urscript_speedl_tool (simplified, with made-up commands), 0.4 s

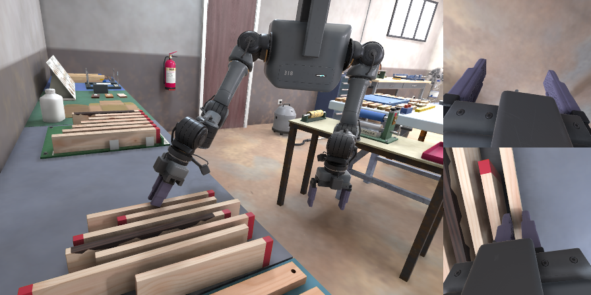R -153 400 623, -42 88 -22, -47 0 88, 17. L 387 463 759, 0 100 0, -100 0 7, 94. Base. Camera 489, 3 35 93, 100 -7 0

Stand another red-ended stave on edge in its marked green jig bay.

right: speedl(in_tool([0.046, 0.023, -0.067, 0.00, 0.00, 0.00]), a=5)
right: rq_move(254)
left: speedl(in_tool([0.000, 0.000, 0.000, 0.00, 0.00, 0.00]), a=5)
left: rq_move(0)
set_base([0.000, 0.000, 0.000])
